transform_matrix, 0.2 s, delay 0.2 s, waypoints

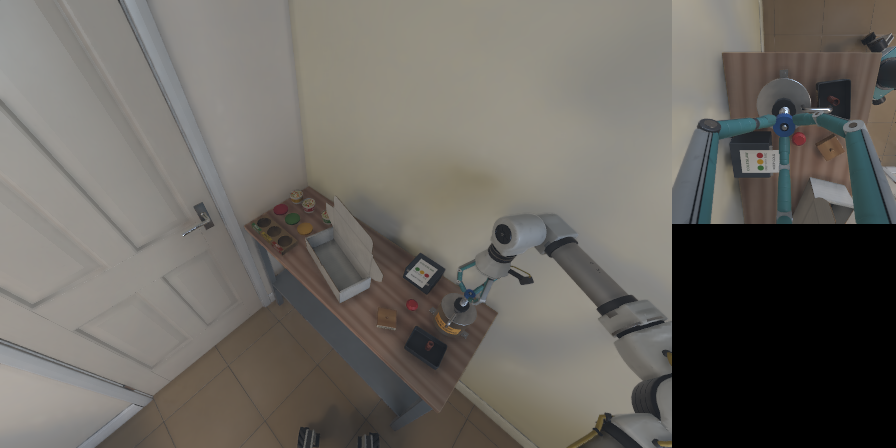R 540 -387 226, 0 0 -100, -34 94 0, 24, tips 0 -18 199, 16 9 199, -15 9 199. Base. Camera 114 -4 975, 68 6 -74, 8 -100 -1
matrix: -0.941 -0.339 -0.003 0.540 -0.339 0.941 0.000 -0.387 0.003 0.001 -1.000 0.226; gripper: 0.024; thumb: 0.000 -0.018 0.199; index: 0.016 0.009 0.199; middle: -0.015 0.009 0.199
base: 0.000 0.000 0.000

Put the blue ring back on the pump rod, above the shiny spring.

matrix: -0.942 -0.335 -0.004 0.540 -0.335 0.942 0.005 -0.387 0.002 0.007 -1.000 0.219; gripper: 0.009; thumb: 0.000 -0.007 0.195; index: 0.004 0.001 0.194; middle: -0.002 0.001 0.194
